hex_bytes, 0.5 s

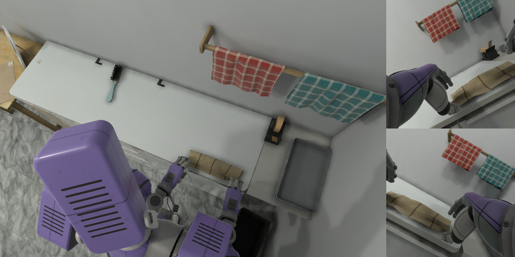R 72 1109 152, 10 82 56, 33 -56 76, 47, tips 15 16 124, 21 78 125, 4 78 125, -13 78 122. L -123 1109 237, 35 82 46, -33 56 -75, 48, tips 15 -16 124, 21 -78 125, 4 -79 125, -12 -78 122. Base. Camera 1965, -8 93 36, 100 8 0

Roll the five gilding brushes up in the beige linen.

9D37C88C16B38CE7BA7AC8008008008008008008008008008008008009D58328C29558E082C7AE800800800800800800800800800800800800800800800
